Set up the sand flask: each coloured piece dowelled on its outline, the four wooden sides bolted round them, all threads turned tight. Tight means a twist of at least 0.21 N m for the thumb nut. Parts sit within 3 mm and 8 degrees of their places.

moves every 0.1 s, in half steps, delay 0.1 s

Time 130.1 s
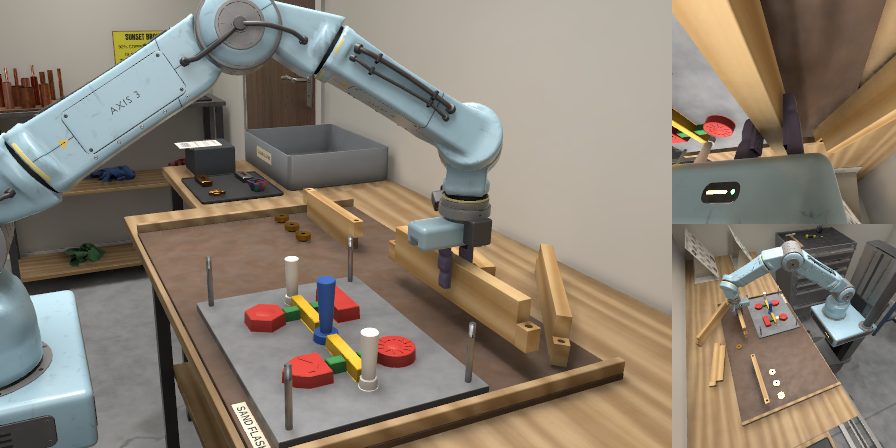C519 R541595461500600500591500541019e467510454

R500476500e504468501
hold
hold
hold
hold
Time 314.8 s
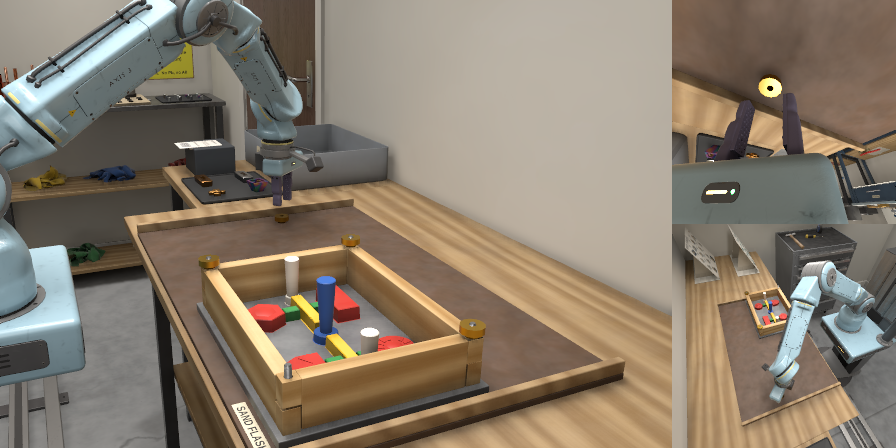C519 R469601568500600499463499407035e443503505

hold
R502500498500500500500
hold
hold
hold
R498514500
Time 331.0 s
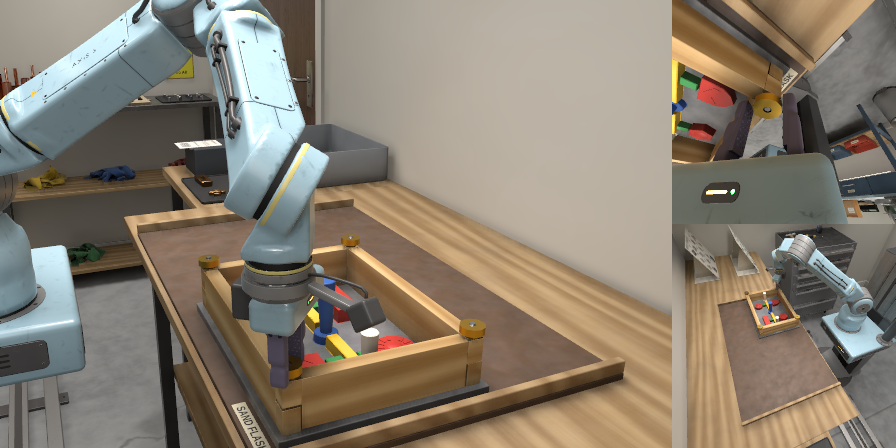C519 R484591388499600500482500402036e456502456

R516500503500390498500
R515500507500388498500
R512500511498390500500
R509500514498388500500
R507500516500390500500
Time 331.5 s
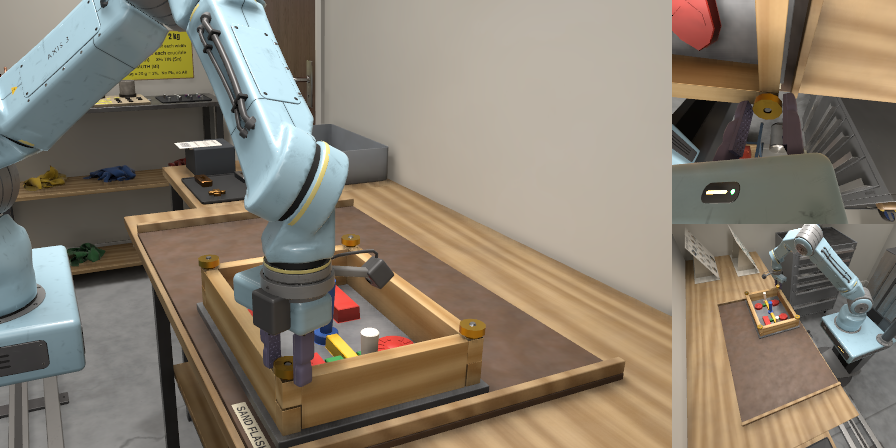C519 R488591390500600500577500436036e449495446

R503500515500388500500
R501500515500390500500
R497498516500390500500
R493500515500388500500
R491500512500390500500
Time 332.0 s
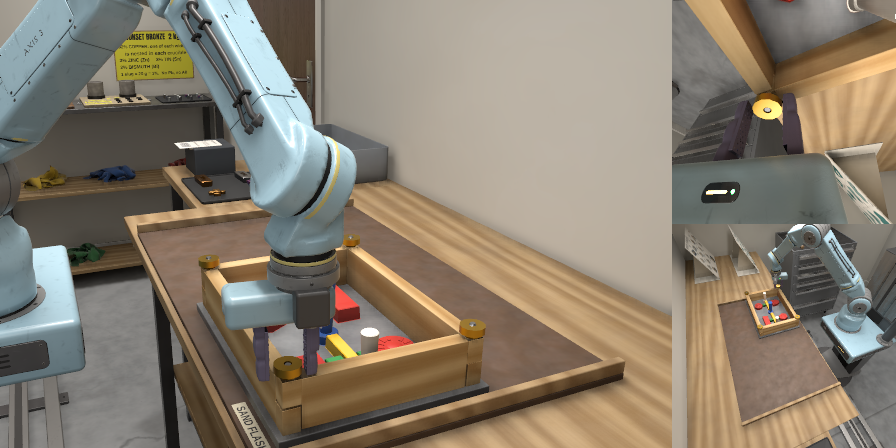C519 R488591394500600500593500536036e442489438

R487500512500390500500
R486500509500388500500
R485500505500392500500
R484500501500388498500
R484500499500388498500
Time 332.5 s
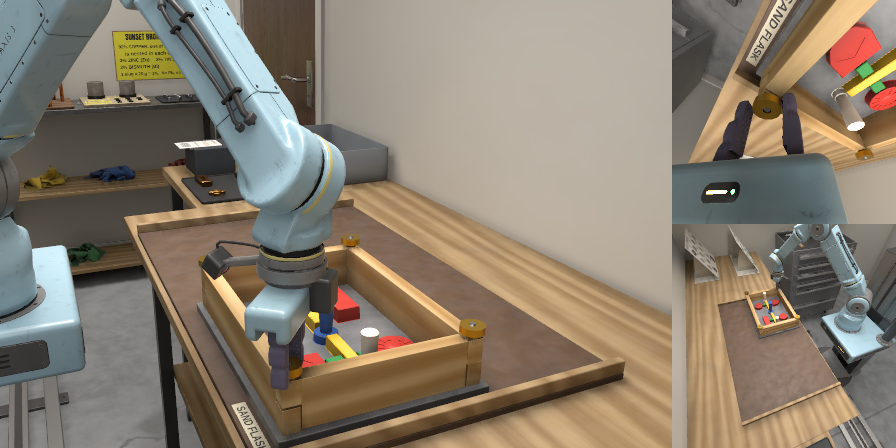C519 R485592397499600500515500599036e435485430

R485500495498390500500
R488500491498390500500
R488500489500390500500
R490502488500390500500
R493502486500390500500
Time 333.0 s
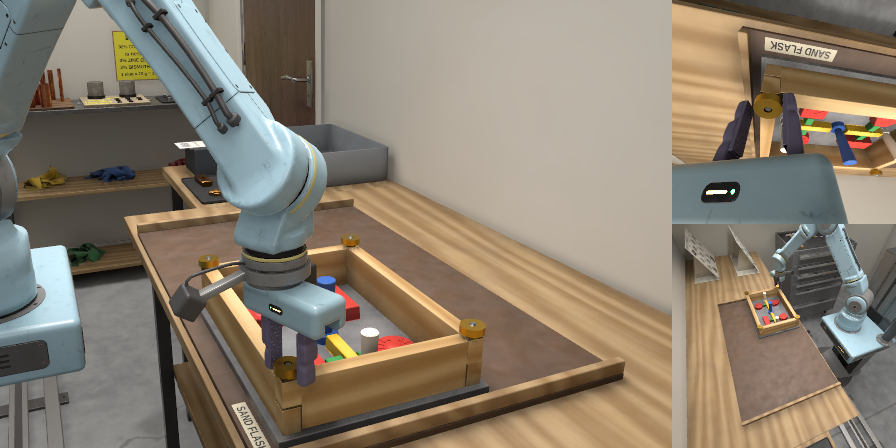C519 R481592395500600500421500561036e427484420

R495500485500394500500
R501500486500414500500
R504500491500440500489
R504500501500502500500
R502500509500558500500
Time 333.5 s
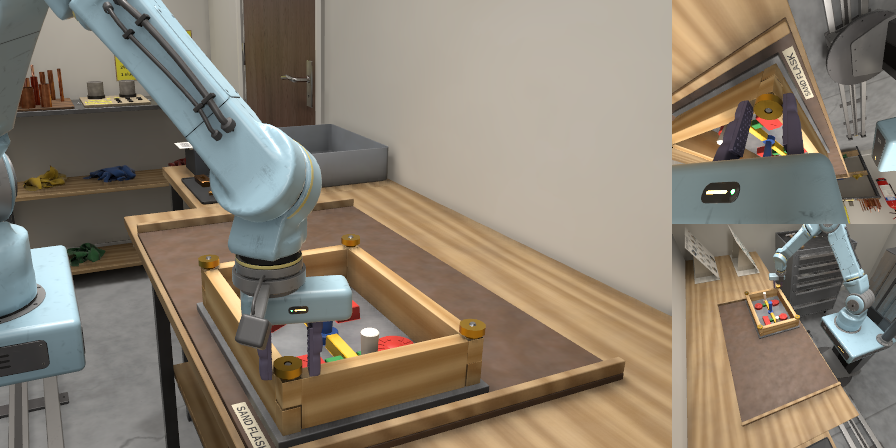C519 R481592392500600500402500480034e423486411

R501500513502594500500
R503500513502612500500
R505500513500616500497
R508500512500614500500
R510500508500616500500
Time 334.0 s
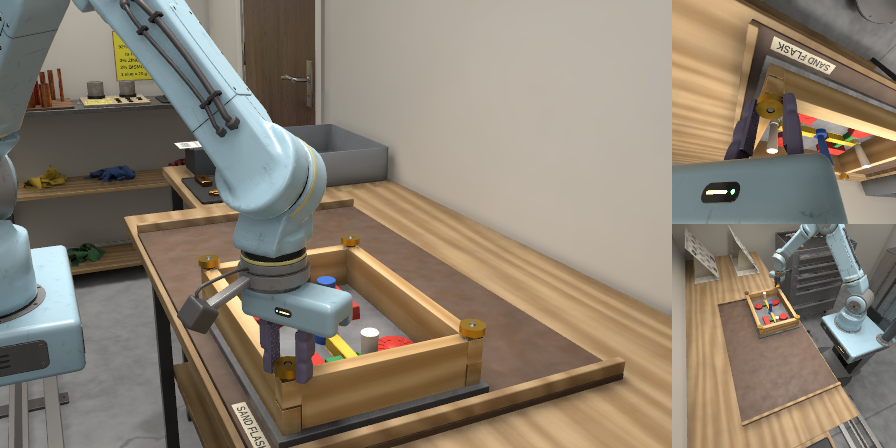C519 R482592394500600500420500559028e427484419

R513500507500616500500
R514500503500614500500
R514498501502614500500
R513498497502614500500
R513498495500616500500
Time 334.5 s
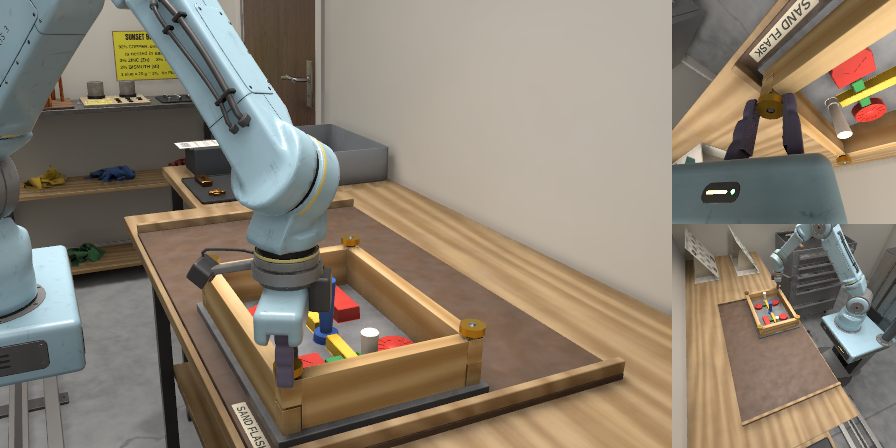C519 R485592396500600500517500599028e435485430

R510498492500614502500
R508498490500616500500
R507498487500616500500
R503498486502614500500
R501498486502614500500
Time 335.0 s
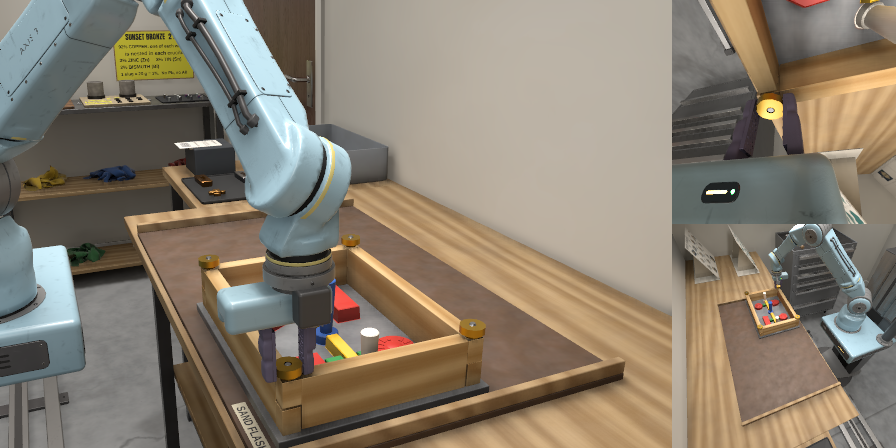C519 R488592393500600500596500529028e443489439

R497500485500616502500
R495500487500616502500
R492500488500614500500
R490500492500614500500
R487500493500616502500
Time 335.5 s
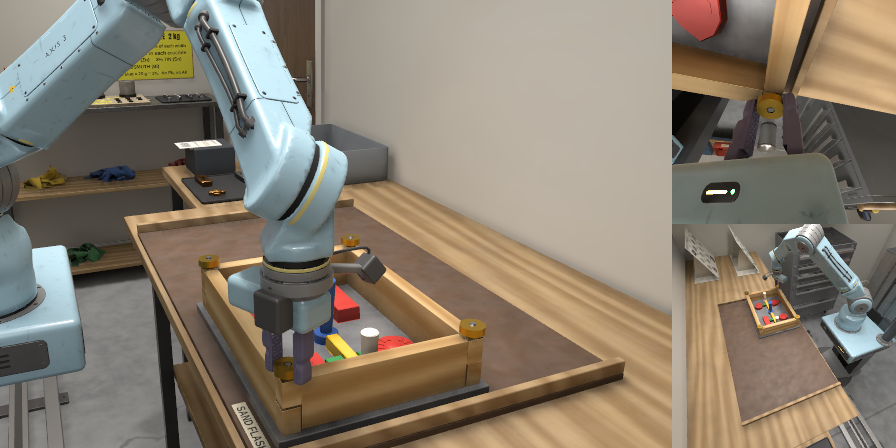C519 R487592390500600500570500429028e450495447

R487500495502614500500
R486500499500616500500
R485498501500616502500
R487498503502608502500
R491498502500564500500
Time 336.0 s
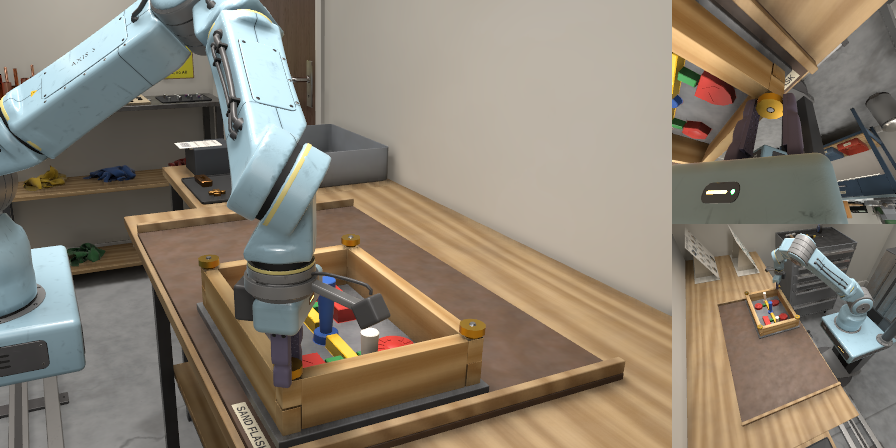C519 R483591389500600500467500406028e457504458

R496498501500524500500
R498498500500504500500
hold
R500500498500494500509
R501498494500466500500
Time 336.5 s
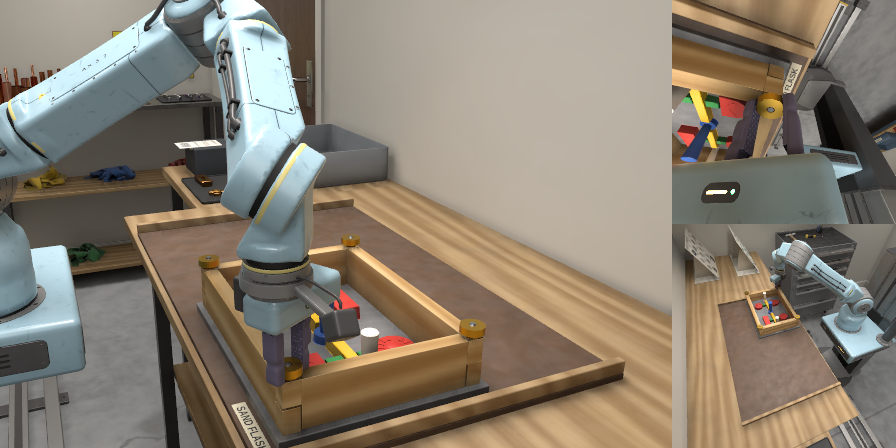C519 R483591390500600500441500419028e459507461

R506500493500434500500
R511500494500410500500
R515500497500396500500
R514500501500390500500
R515500505500388498500
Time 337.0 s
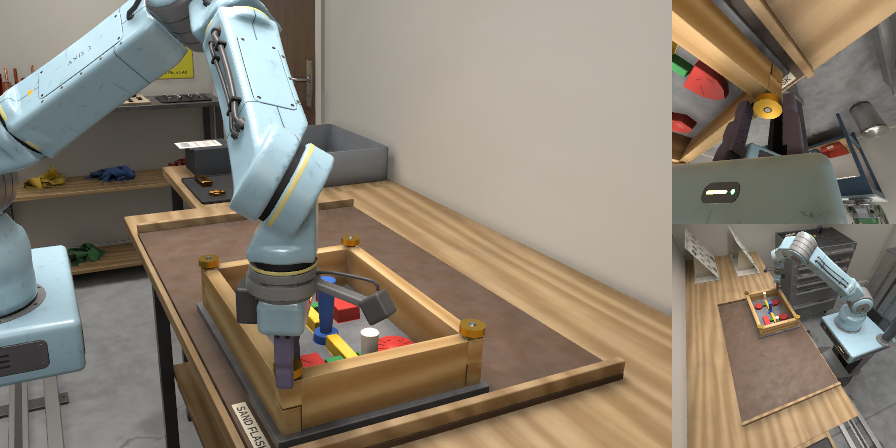C519 R485591388499600500502500400037e455501454

R515500507500388498500
R512500509500388500500
R512500513500390500500
R509500516500390500500
R503498517498388500500
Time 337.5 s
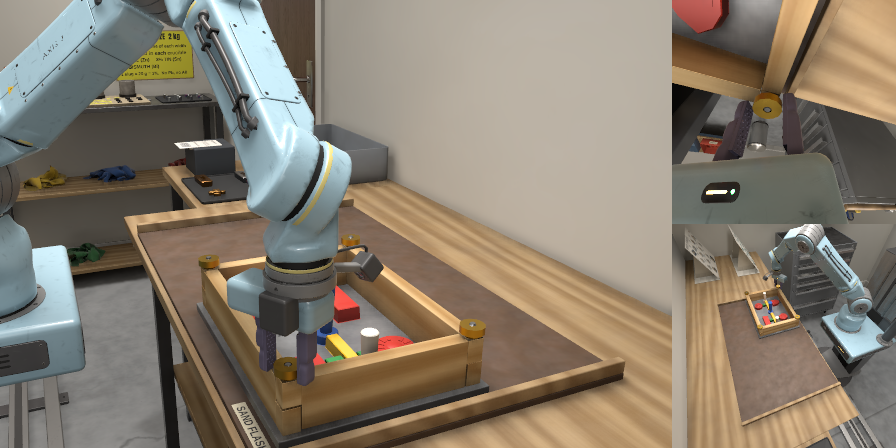C519 R488592390500600500588501453037e448494444

R499500516498388500500
R497500516500392500500
R495500515500390500500
R491500512500392500500
R487500512500390500500
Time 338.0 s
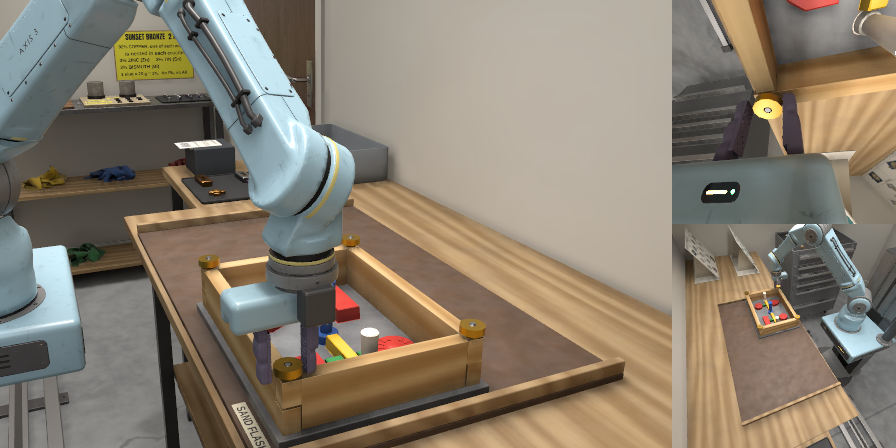C519 R488592395500600500584500554037e441488437

R486500507500390500500
R485500505500390500500
R485500501500390500500
R484500499500390500500
R485502495500390500500
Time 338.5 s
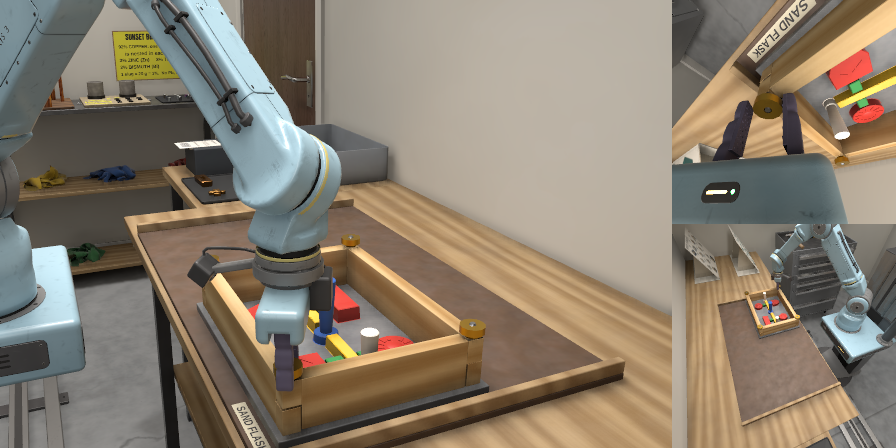C519 R484592396499600500494500600037e433485428

R485502493500390500500
R488500489500390500500
R490500488500390498500
R493500484500388500500
R497500485500396500500
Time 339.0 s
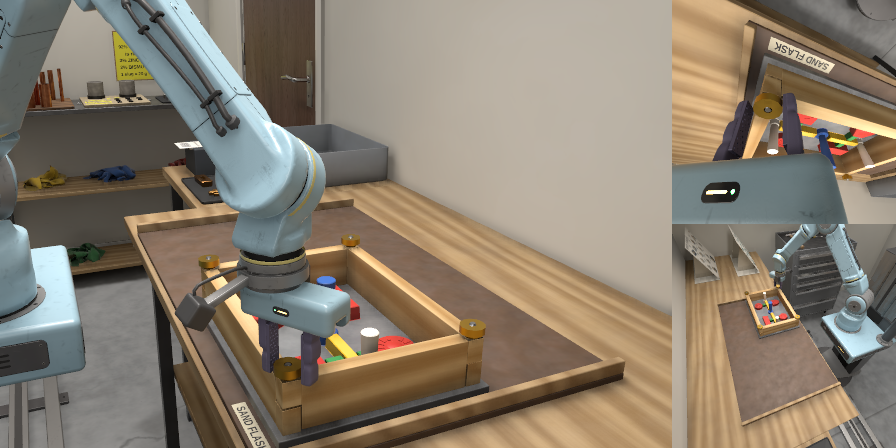C519 R481592394500600500410500544037e426484417

R501500488500414500500
R502500490500442500489
R504500501500500500500
R504502509500558500500
R501500513500594500500
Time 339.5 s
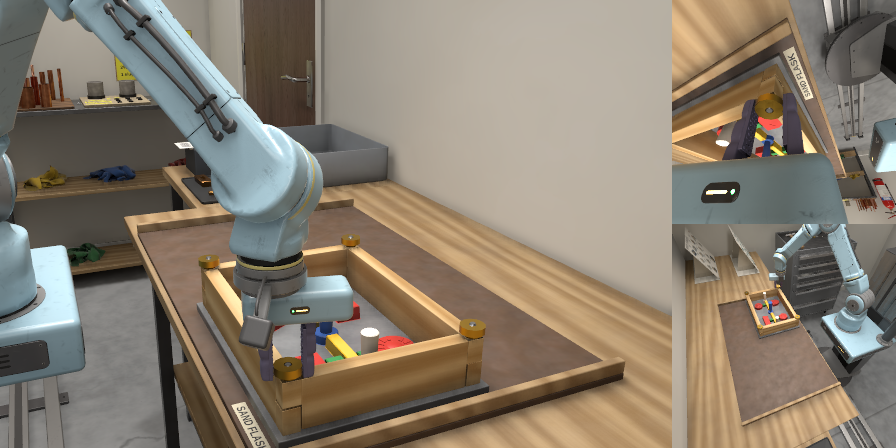C519 R481592392500600500401500486028e423486411

R503500513500610500497
R506500511500616500500
R508500510500616500500
R510500508500614500500
R513500507500614500500
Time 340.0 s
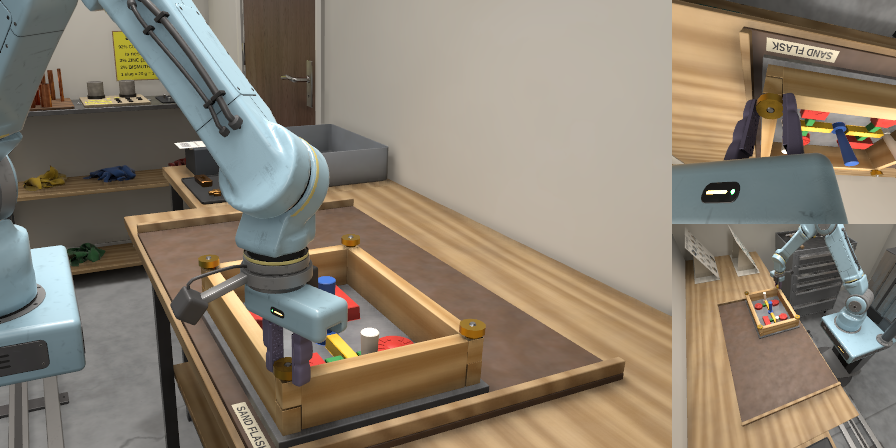C519 R482592395500600500436500576027e429484421

R514500503500616500500
R514500501500614500500
R513500497500616500500
R511500494500614500500
R510498492502614500500
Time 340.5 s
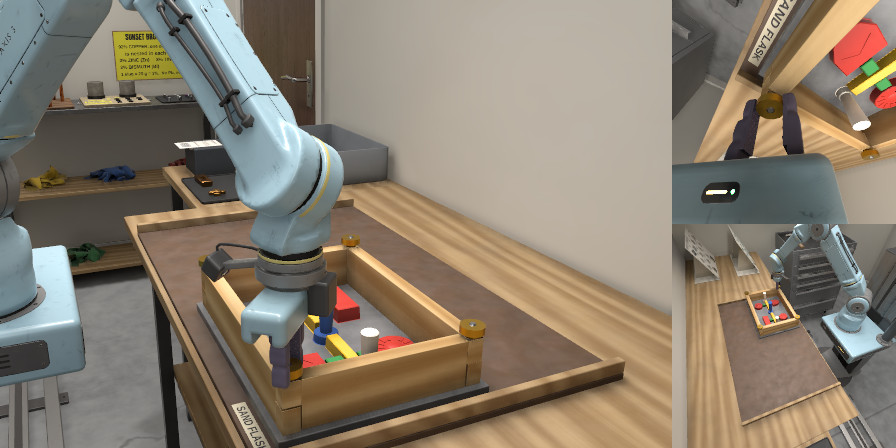C519 R486592396500600500538500592027e436486432

R508498490502616500500
R507498487500616500500
R503498486500616502500
R501498486500616502500
R497498485500616500500
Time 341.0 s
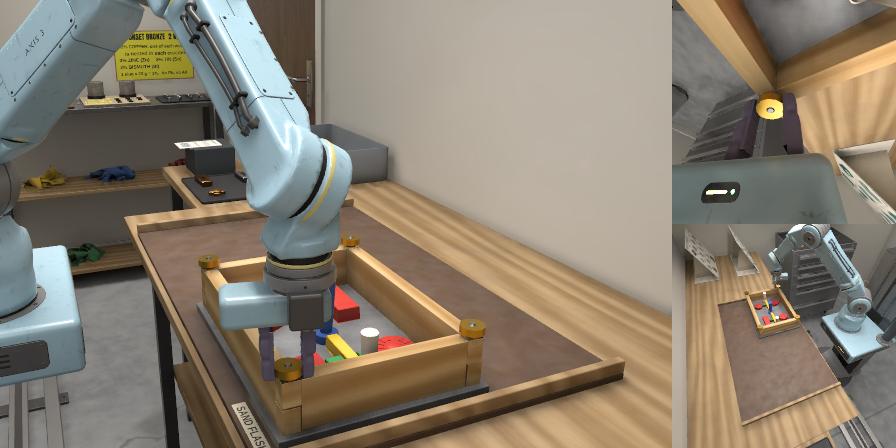C519 R488592393500600500600500508028e444490440

R495498487500614500500
R492500488500616500500
R490500490500614500500
R487500493502614500500
R487500495502614502500
